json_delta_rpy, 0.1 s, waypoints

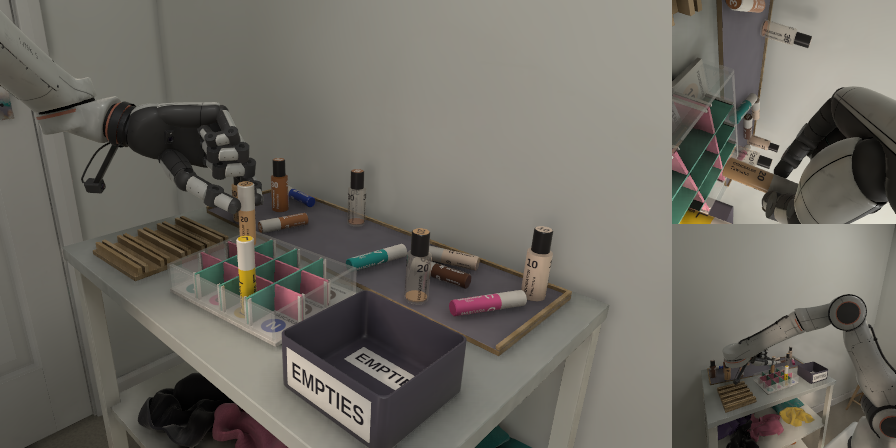R 582 112 940, -7 -92 -38, 100 -9 2, 7, tips 22 46 176, 22 85 178, 10 64 89, -14 61 79, -31 59 72. Base. Camera 115 -455 1200, 71 60 -38, 65 -76 1

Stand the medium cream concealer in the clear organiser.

{"arm": {"position": {"x": -2.8, "y": 0.3, "z": -9.1}, "rotation": {"roll": -2.1, "pitch": 0.5, "yaw": 0.0}, "grip": 0.00, "thumb": {"thumb_x": 0.6, "thumb_y": 10.8, "thumb_z": -3.2}, "index": {"index_x": 1.8, "index_y": -10.2, "index_z": -3.1}, "middle": {"middle_x": -0.1, "middle_y": -0.6, "middle_z": 0.8}, "ring": {"ring_x": -0.2, "ring_y": 0.4, "ring_z": -0.3}, "little": {"little_x": 0.7, "little_y": -0.3, "little_z": 0.5}}, "base": {"forward": -0.3, "left": 0.4, "turn_left": 0.0}}
